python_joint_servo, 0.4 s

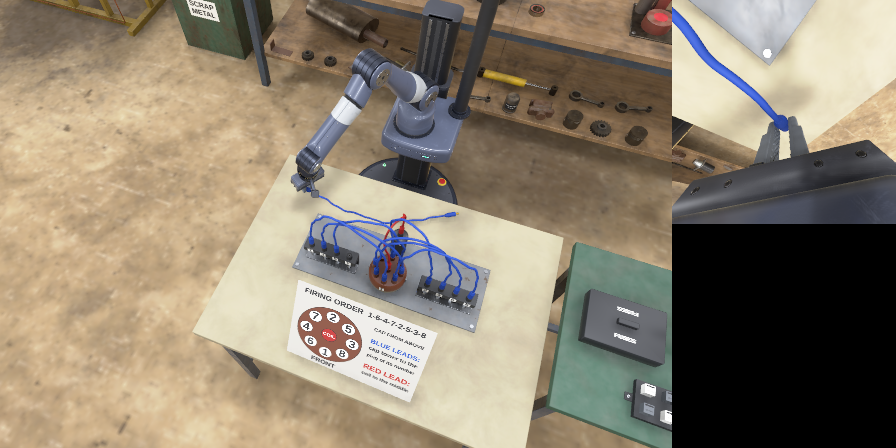R joints 27 49 73 -15 60 -75, 499 -275 112, -13 -18 -98, 83 -56 0, 15. Torso joints 539. Base. Camera 1329 211 1529, -45 -20 -87, -37 93 -3
arm.servo_j([0.466, 0.854, 1.283, -0.255, 1.050, -1.311])
arm.gripper.move(0.015)
torso.move(0.539)
base.move(0.000, 0.000, 0.000)

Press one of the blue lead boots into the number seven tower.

arm.servo_j([0.426, 0.864, 1.125, 0.029, 1.148, -1.247])
arm.gripper.move(0.000)
